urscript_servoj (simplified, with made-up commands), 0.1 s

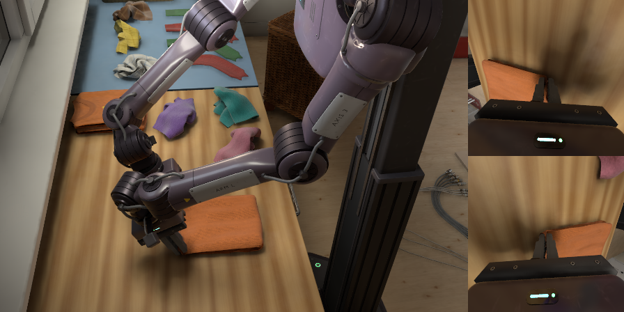R joints 47 -10 -41 6 -69 -51 -2, 401 -41 780, -42 1 -91, -91 1 42, 3. L joints 16 -7 -5 53 -26 -95 -57, 404 104 782, -42 1 -91, 90 -2 -43, 7. Torso joints 890. Base. Camera 424 882 1717, -13 -75 -65, -99 15 3
right: servoj([0.8162, -0.1790, -0.7217, 0.1064, -1.1961, -0.8843, -0.0283])
right: rq_move(248)
left: servoj([0.2863, -0.1204, -0.0930, 0.9171, -0.4527, -1.6561, -0.9896])
left: rq_move(239)
set_torso([0.890])
set_base([0.000, 0.000, 0.0000])

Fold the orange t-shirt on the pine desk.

right: servoj([0.7803, -0.0754, -0.9655, 0.3912, -1.3810, -0.6984, 0.2916])
right: rq_move(255)
left: servoj([0.2288, -0.1283, -0.0793, 1.0354, -0.4707, -1.6983, -0.9757])
left: rq_move(237)
set_base([0.000, 0.000, -0.0001])
